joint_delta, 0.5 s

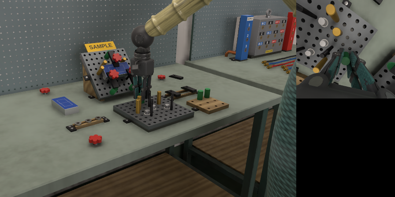R joints 137 -14 35 86 -18 -53 112, 721 204 61, 1 -1 -100, 91 42 0, 20. Torso joints 486. Base. Camera -300 753 489, 81 -46 -36, -48 -88 3

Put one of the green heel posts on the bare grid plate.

R499501500500499501497513
